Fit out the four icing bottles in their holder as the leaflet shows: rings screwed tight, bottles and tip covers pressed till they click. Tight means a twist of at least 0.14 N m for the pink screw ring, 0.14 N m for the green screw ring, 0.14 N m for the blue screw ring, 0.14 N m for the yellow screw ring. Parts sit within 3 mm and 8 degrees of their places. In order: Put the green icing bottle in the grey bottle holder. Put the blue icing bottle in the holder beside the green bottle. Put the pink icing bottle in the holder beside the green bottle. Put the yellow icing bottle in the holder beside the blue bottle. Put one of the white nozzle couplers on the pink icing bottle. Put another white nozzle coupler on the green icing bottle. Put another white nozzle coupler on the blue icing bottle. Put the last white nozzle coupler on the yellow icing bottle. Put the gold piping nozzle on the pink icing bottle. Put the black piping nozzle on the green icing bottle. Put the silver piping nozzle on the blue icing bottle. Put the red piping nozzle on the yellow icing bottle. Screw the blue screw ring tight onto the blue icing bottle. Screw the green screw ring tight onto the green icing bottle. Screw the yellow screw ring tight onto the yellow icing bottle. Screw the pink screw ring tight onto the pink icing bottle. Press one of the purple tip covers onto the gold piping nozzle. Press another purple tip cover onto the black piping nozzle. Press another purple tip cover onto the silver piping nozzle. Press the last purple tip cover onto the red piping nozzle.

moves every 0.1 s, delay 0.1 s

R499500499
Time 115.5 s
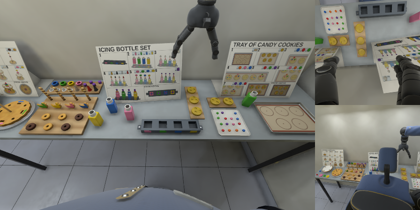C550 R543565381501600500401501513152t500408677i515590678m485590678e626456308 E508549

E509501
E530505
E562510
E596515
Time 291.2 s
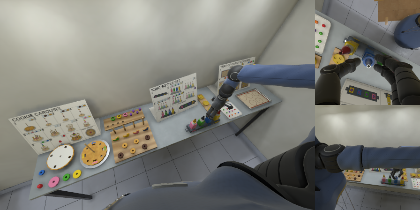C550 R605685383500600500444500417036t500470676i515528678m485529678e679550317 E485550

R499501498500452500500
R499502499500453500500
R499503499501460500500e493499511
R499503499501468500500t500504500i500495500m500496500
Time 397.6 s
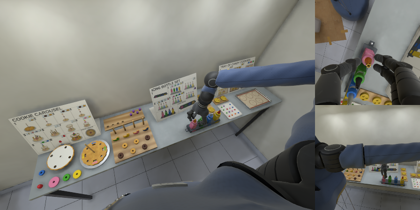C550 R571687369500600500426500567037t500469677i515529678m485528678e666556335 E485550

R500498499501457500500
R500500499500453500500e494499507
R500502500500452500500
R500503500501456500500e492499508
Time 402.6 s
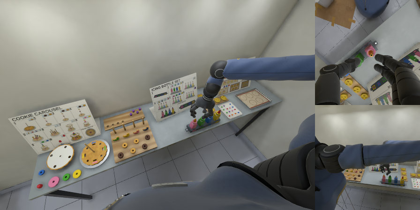C550 R577671372500600501405500532038t500469676i515529678m485530678e673549327 E485550

R528531510500489500500
R518532506500493500500
R508524502501497499500
R503514500501499499500e493502510
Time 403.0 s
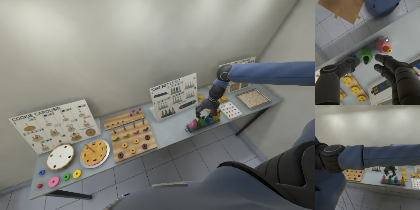C550 R587683376500600499402500519038t500469676i515529678m485530678e674553325 E485550

R500508498
R499506498t500504500i500495499m500496500
R499504498
Rt500504500i500495500m500496500
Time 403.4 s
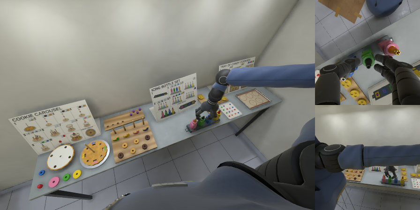C550 R588688376501600500402501519033t500472676i515526678m485527678e674554326 E485550

Rt500504500i500496500m500496500
Rt500504500i500496500m500496500
Rt500504500i500501500m500496500
Rt500502499i500498499m500499499
Rt500508497i500493498m500495498
Rt500510496i500490497m500492497
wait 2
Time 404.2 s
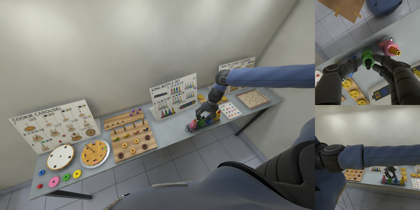C550 R588688376500600500402500519025t500476676i515523678m485524677e674554326 E485550

hold
R500499499500508500500
R500499499500518500500
R499499499500529500500t500510497m500492498
R499499499500536500500t500512496i500490497m500491497
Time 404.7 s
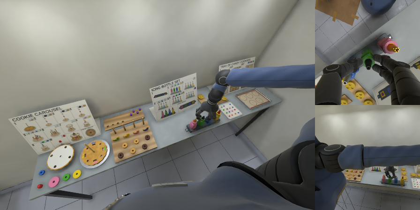C550 R587688376500600500412501547024t500476676i515521677m485524678e674554326 E485550

R500499500501533500500t500513496m500489497
R501499501501525500500t500514495i500491497m500488496e495501506
R501500501500514500500
R501500501500506500500i500492498m500487496
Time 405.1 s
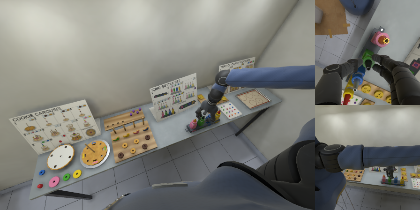C550 R587688376500600500429501570024t500476676i515520677m485525678e674555326 E485550

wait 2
Rt500510496i500495498m500490497
Rt500503499i500498499m500496499
Rt500499500i500501500m500501500
Rt500498500i500502500m500502500
Rt500497500i500504500m500503500
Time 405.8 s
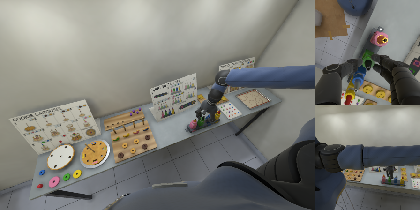C550 R587688376500600500430501571027t500474676i515521677m485527678e674555326 E485550

Rt500496500i500504500m500504500
Rm500502500
Rt500499500i500502500
hold
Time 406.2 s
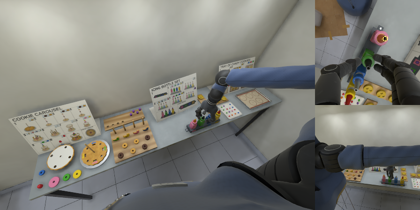C550 R588688376500600500430500571034t500471676i515525677m485530678e674555325 E485550

hold
R498490499t500504501i500501501m500495500
R494480498
R478472494t500504500m500495500
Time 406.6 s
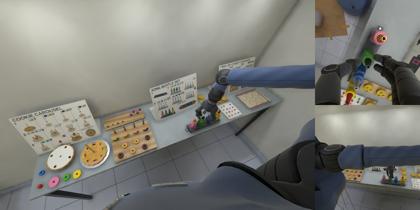C550 R587684376500600500430500572030t500474677i515527678m485526678e674554325 E485550

R461470490500499500500t500501500i500498500m500499500e480493528
R446474491t500506498i500493498m500496499e468495542
R439481493499498500500t500502500i500498500m500499500e459497550
R435487495499497500500t500506498i500496499m500495499e450499555
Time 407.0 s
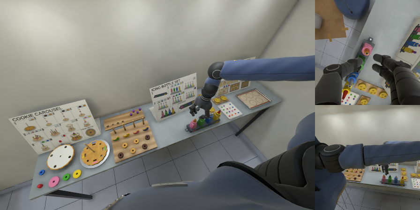C550 R566673373500600500429500570022t500478676i515523677m485523678e664551338 E485550

R435490498t500500501i500500501m500499500e445498555
R434492501500498500500t500498501
R434494504500497500500
R434497507500497500500m500501501
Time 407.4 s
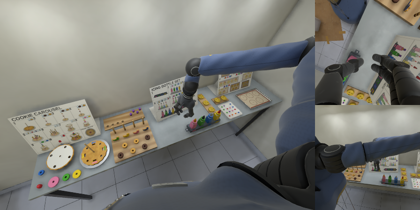C550 R538669373500600500426500568022t500477677i515523678m485522677e642550359 E485550

R436501509500498500500e436504541
R435503512500498501500e433504537
R436505514500497501500
R438508514500497500500
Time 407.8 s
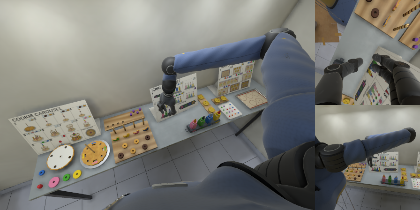C550 R511671378501600500424501565024t500477677i515523678m485523678e615552374 E485550

R439509515500497500500e434507524
R440512516501498501500e432495521
R441513518501498501500e434495517
R443516518501497501500e435505513
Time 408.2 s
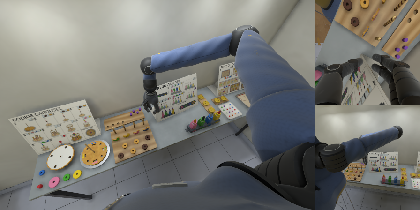C550 R482678386501600499421502562024t500476677i515523678m485523678e587551383 E485550

R443520518501497501500e437515509
R444521519501498501500
R445525519501498501500
R449531518
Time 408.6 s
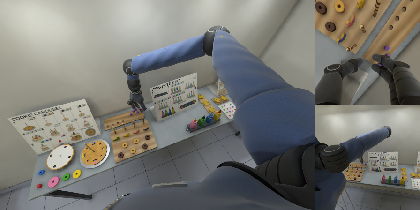C550 R458687394501600499419502559024t500476677i515523678m485523678e562557386 E485550

R454533516502499501500e446526495
R469530510502499501500e460522494
R486523505e478518495
R499514502e492514497
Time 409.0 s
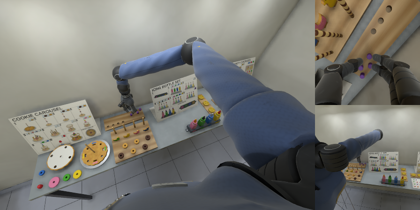C550 R446700398501600500419501558024t500476677i515523678m485523678e546566384 E485550

Re495506499
hold
hold
hold
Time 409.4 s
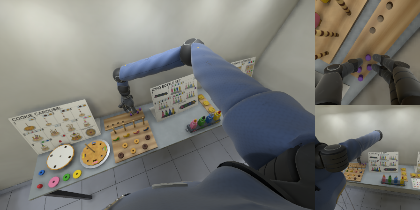C550 R446700398501600500419500558024t500476677i515523678m485523678e546566384 E485550

hold
hold
R503499499
hold
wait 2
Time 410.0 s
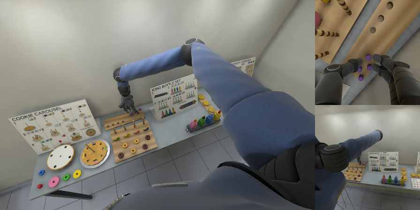C550 R446700398501600500419500558024t500476677i515523678m485523678e546566384 E485550

R501504498
R500509498
R501512498
R501512499
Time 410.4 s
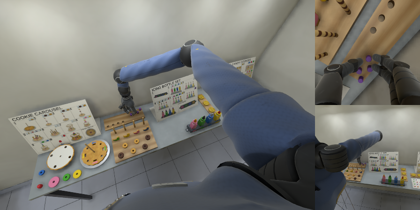C550 R446703397501600500419500558024t500476677i515523678m485523678e545569384 E485550

R501511500
R501510500t500505500i500495500m500495500
Ri500494500m500494500
Rt500505500
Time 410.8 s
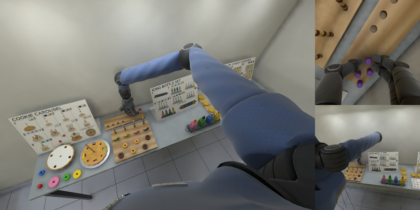C550 R446707397501600500419500558017t500480677i515519678m485519678e545571383 E485550

Rt500505500i500494500m500494500
Rt500505500i500494500m500494500
Rt500505500i500494500m500494500
R501500499t500502499i500498499m500498499
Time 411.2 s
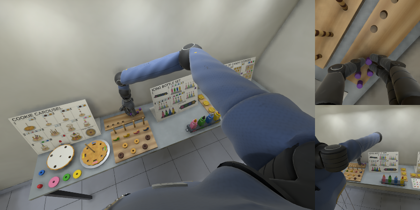C550 R446707398501600500419500558009t500483677i515514679m485514678e545571383 E485550

Rt500504498i500497498m500497498
Rt500507496i500495497m500495497
Rt500509496i500494497m500494497
hold
Ri500494498
hold
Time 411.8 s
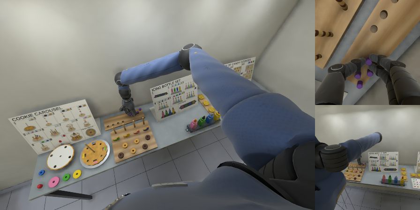C550 R446707397501600500419500558007t500485676i515514678m485514678e545571383 E485550

hold
R502490499
R503479499
R509463498e508478504
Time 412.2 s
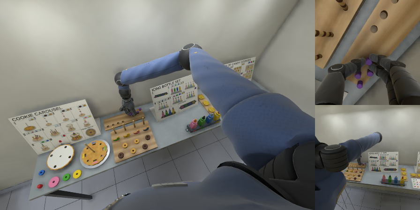C550 R447703397501600501419500558007t500485676i515514678m485514678e546569384 E485550

R518452495
R531448493
R541453490499500500500
R549459488e546476501
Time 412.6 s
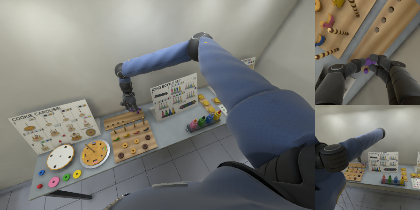C550 R456686395500600501419499558007t500485676i515514678m485514678e561556386 E485550

R552466487e548478498
R556471486
R558476485
R560480485e554487491
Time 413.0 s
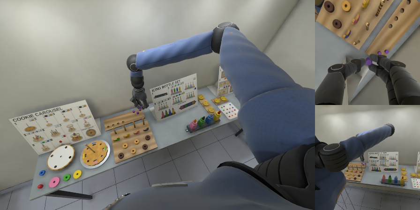C550 R480672390500600501419499558007t500485676i515514678m485514678e585549384 E485550

R561482485e555488488
R562486485
R563488485
R564492484e554496478
